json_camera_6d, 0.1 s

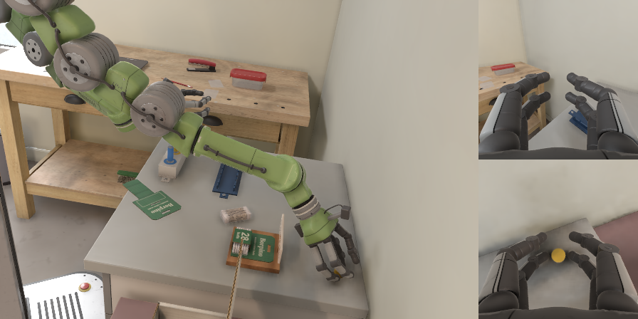R 237 242 945, 54 83 10, -47 40 -79, 33, tips 18 -25 147, 18 25 147, -18 24 147, -18 -24 147. L -113 -178 1298, 80 -22 56, 59 46 -66, 25, tips 18 20 146, 18 -21 146, -18 -20 146, -18 21 147. Base. Camera 679, 11 -86 -50
{"right": {"position": [0.237, 0.242, 0.945], "rotation": [0.698, -0.384, -0.605, -0.466, 0.398, -0.790], "gripper": 0.033, "thumb": [0.018, -0.025, 0.147], "index": [0.018, 0.025, 0.147], "middle": [-0.018, 0.024, 0.147], "ring": [-0.018, -0.024, 0.147]}, "left": {"position": [-0.113, -0.178, 1.298], "rotation": [0.110, -0.860, -0.499, 0.591, 0.461, -0.663], "gripper": 0.025, "thumb": [0.018, 0.020, 0.146], "index": [0.018, -0.021, 0.146], "middle": [-0.018, -0.020, 0.146], "ring": [-0.018, 0.021, 0.147]}, "base": [0.000, 0.000, 0.000]}

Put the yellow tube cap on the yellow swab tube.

{"right": {"position": [0.237, 0.243, 0.946], "rotation": [0.698, -0.384, -0.605, -0.465, 0.399, -0.790], "gripper": 0.030, "thumb": [0.018, -0.022, 0.147], "index": [0.018, 0.022, 0.147], "middle": [-0.018, 0.021, 0.147], "ring": [-0.018, -0.021, 0.147]}, "left": {"position": [-0.112, -0.178, 1.298], "rotation": [0.110, -0.859, -0.499, 0.591, 0.461, -0.663], "gripper": 0.026, "thumb": [0.018, 0.020, 0.146], "index": [0.018, -0.021, 0.146], "middle": [-0.018, -0.020, 0.146], "ring": [-0.018, 0.020, 0.147]}, "base": [0.000, 0.000, 0.000]}
